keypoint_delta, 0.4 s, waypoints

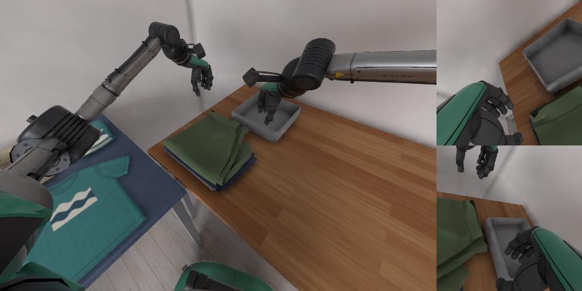R 131 308 401, -3 100 5, -7 -5 100, 40, tips 15 19 124, 21 74 125, 4 75 125, -13 75 122, -28 77 109. L -71 304 562, -1 100 0, -60 0 -80, 40, tips 15 -19 124, 21 -74 126, 4 -74 125, -13 -74 122, -28 -77 110. Base. Head 17 40. Camera 1278, -3 74 67, 100 4 0

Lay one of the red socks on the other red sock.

R553482434501503510511495518t500500500i500500500m500500501l500500500 L472476473515505515519492522t500500500i500500500m500500500r500500500l500500500
